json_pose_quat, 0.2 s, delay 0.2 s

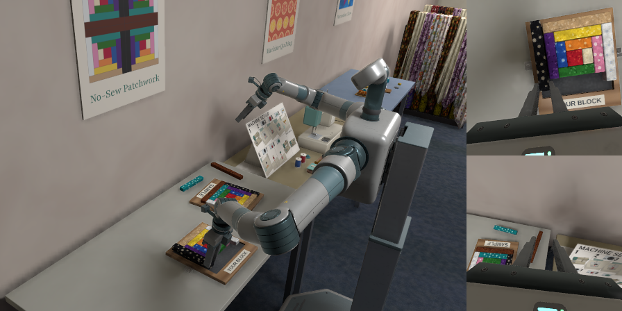R 695 -237 313, 57 0 -82, -1 -100 0, 45. L 423 476 50, 20 -1 -98, -5 -100 0, 26. Base. Camera -167 1520 1106, 40 -79 -46, -87 -48 7
{"right": {"position": [0.695, -0.237, 0.313], "rotation": [0.001, 0.954, -0.003, 0.298], "gripper": 0.045}, "left": {"position": [0.423, 0.476, 0.050], "rotation": [0.001, 0.994, -0.027, 0.103], "gripper": 0.026}, "base": [0.000, 0.000, 0.000]}

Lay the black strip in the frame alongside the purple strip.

{"left": {"position": [0.423, 0.474, 0.036], "rotation": [0.001, 0.994, -0.026, 0.103], "gripper": 0.021}}
